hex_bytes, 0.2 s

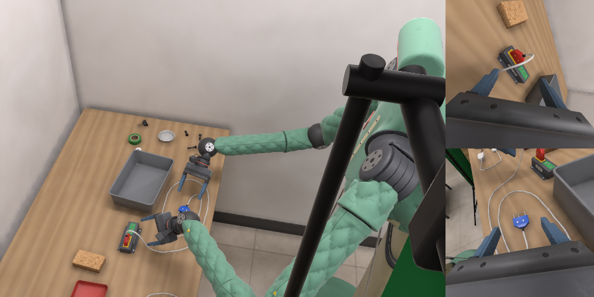R -23 1606 1333, -33 59 -74, -91 0 40, 85. L -174 1568 1099, -75 63 22, -31 -62 72, 85. Camera 1675, 5 71 71, 100 -7 0

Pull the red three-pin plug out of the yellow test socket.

7F780481C81C7F47E93A38447E38818328BCBFD3A3
